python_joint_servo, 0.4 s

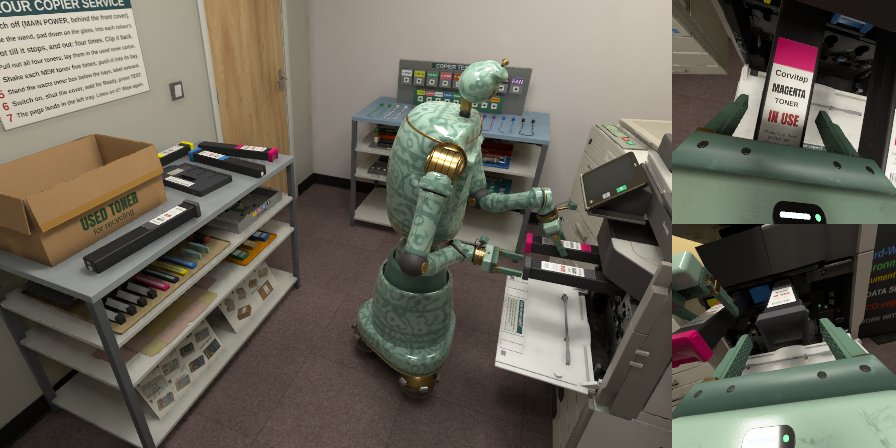R joints 2 31 -64 111 -66 -79 -56, 379 -125 764, 100 0 -2, 0 -100 0, 94. L joints 26 -4 -35 106 22 -112 -111, 519 45 781, 56 0 -83, 0 -100 0, 94. Torso joints 252. Base. Camera 269 -1472 1629, -35 79 -50, 92 40 0
right.servo_j([0.040, 0.536, -1.112, 1.935, -1.160, -1.381, -0.981])
right.gripper.move(0.094)
left.servo_j([0.450, -0.063, -0.615, 1.851, 0.386, -1.947, -1.942])
left.gripper.move(0.094)
torso.move(0.252)
base.move(0.000, 0.000, 0.000)

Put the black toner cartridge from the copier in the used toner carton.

right.servo_j([0.056, 0.541, -1.024, 2.128, -0.769, -1.329, -1.339])
left.servo_j([0.602, -0.097, -0.546, 1.625, 0.473, -1.911, -1.991])
left.gripper.move(0.054)
